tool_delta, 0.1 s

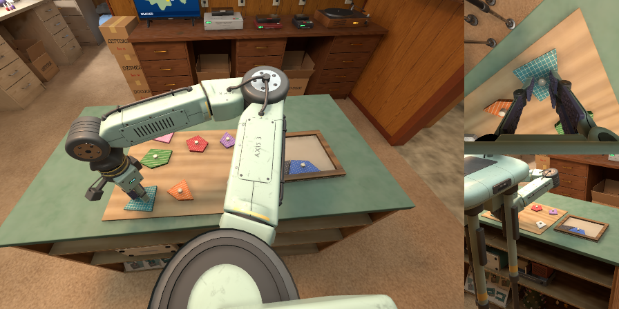R -281 501 248, 0 100 0, -85 0 53, 28. Base. Head -5 51. Camera 541, 0 78 63, 100 0 0

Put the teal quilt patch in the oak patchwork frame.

R500500500500500500483
